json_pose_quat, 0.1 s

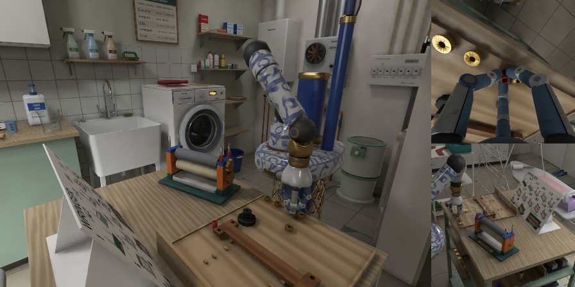R 393 234 30, 0 0 -100, 7 100 0, 11, tips 0 -10 146, 13 7 148, -13 8 148. Base. Camera 1005 517 444, -66 -69 -30, -72 69 1
{"arm": {"position": [0.393, 0.234, 0.030], "rotation": [0.000, 0.033, 0.999, -0.001], "gripper": 0.011, "thumb": [0.000, -0.010, 0.146], "index": [0.013, 0.007, 0.148], "middle": [-0.013, 0.008, 0.148]}, "base": [0.000, 0.000, 0.000]}

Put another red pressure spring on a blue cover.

{"arm": {"position": [0.393, 0.234, 0.031], "gripper": 0.000, "thumb": [0.000, -0.006, 0.144], "index": [0.006, 0.003, 0.144], "middle": [-0.006, 0.004, 0.144]}}
